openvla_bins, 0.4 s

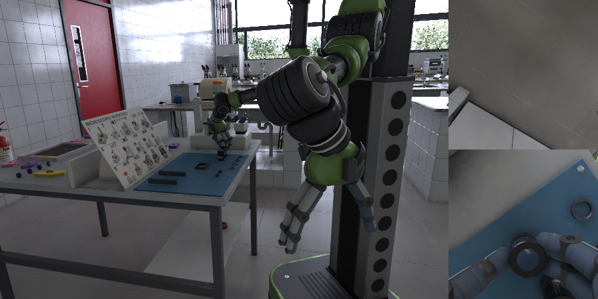R -4 -18 1491, 24 88 42, 70 14 -70, 20, tips 0 -17 145, 12 20 146, -12 20 147. L 169 131 482, 4 96 27, 97 -11 24, 126, tips 0 75 145, 12 -74 147, -12 -74 147. Base. Camera 438, -4 -96 -27

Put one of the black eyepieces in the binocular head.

151 63 143 122 157 152 11 128 128 128 128 128 128 128 128 128 128 128 128 128 128 128 255 128 128 128 128 128 128 128 128 128 128 128 128
